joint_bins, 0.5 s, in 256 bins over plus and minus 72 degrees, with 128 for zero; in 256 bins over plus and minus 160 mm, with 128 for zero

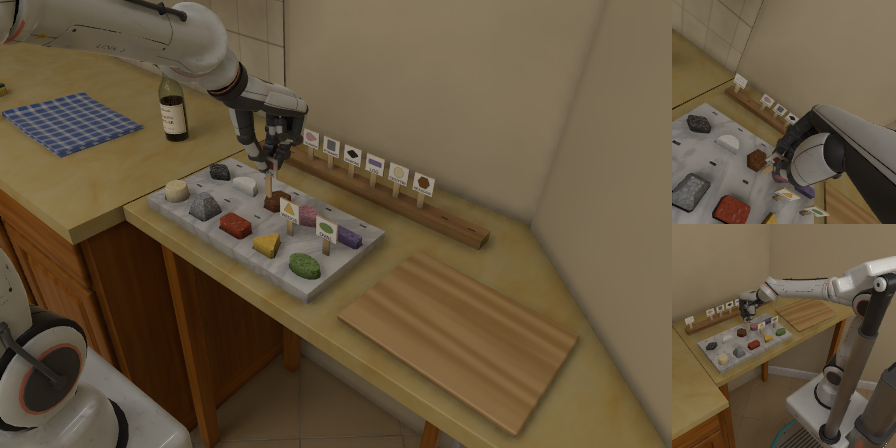R joints -14 -11 123 -32 34 24, 572 102 151, 8 -1 -100, 100 -4 8, 0, tips 21 56 177, 34 77 178, 9 77 178, -14 60 80, -31 59 72. Torso joints 484. Base. Camera -27 -471 604, 67 46 -58, 59 -80 4

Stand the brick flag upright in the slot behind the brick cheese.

122 128 137 113 120 150 0 128 128 128 128 128 128 128 128 128 128 128 128 128 128 128 128 128 128 128
